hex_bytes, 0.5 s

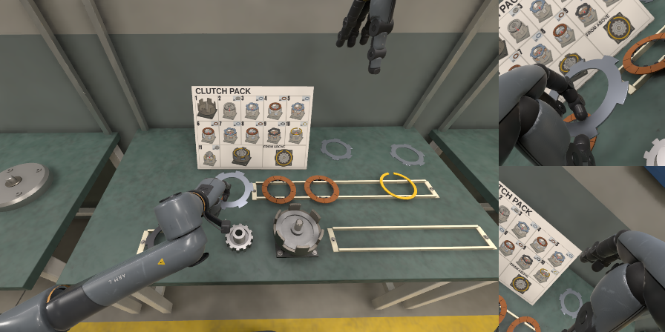R 194 146 406, 0 100 0, -7 0 100, 96, tips 17 -13 122, 29 106 123, 6 107 125, -18 107 121. L -81 537 339, 8 98 17, -22 18 -96, 7, tips 16 -29 108, 25 -61 111, 6 -45 63, -14 -42 56. Base. Camera 632, 0 74 67, 100 0 0

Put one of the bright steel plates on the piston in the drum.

800800800800800800000800800800800800800800800800800800800DBF97D78C88884387DFFF800800800800800800800800800800800800800800800
